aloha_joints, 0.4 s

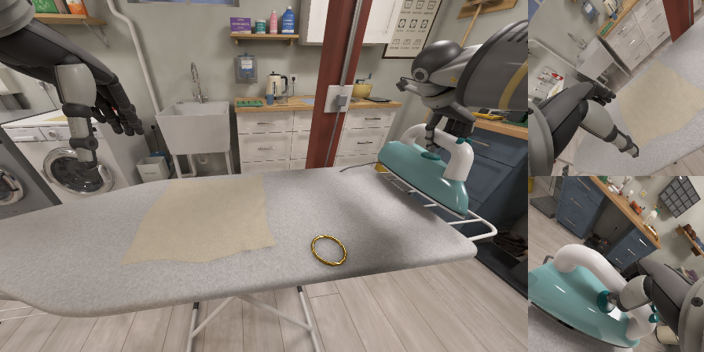R joints 161 55 -119 72 -110 106 -78, 724 -513 1027, 0 -2 -100, -11 -99 2, 3, tips 13 32 103, 17 51 104, 3 45 105, -10 49 102, -23 56 91. L joints 156 50 -73 125 91 -101 75, 584 135 1121, 0 0 -100, -100 0 0, 81, tips 13 10 103, 18 -89 104, 3 -90 105, -11 -90 102, -24 -88 86. Torso joints 97. Camera 358 -13 1199, 84 -12 -54, -14 -99 0
[2.726, 0.869, -1.278, 2.183, 1.591, -1.771, 1.301, 1.00, 0.013, 0.010, 0.103, 0.018, -0.089, 0.104, 0.003, -0.090, 0.105, -0.011, -0.090, 0.102, -0.024, -0.088, 0.086, 2.806, 0.957, -2.068, 1.252, -1.919, 1.847, -1.355, 0.04, 0.013, 0.032, 0.103, 0.017, 0.051, 0.104, 0.003, 0.045, 0.105, -0.010, 0.049, 0.102, -0.023, 0.056, 0.091, 0.097]

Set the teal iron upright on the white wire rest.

[2.723, 0.874, -1.278, 2.186, 1.590, -1.769, 1.301, 1.00, 0.013, 0.010, 0.103, 0.018, -0.089, 0.104, 0.003, -0.090, 0.105, -0.011, -0.090, 0.102, -0.024, -0.088, 0.086, 2.716, 1.076, -1.934, 1.230, -2.078, 1.707, -1.635, 0.00, 0.018, 0.068, 0.079, 0.017, 0.029, 0.094, 0.004, 0.033, 0.098, -0.010, 0.042, 0.100, -0.023, 0.054, 0.091, 0.098]
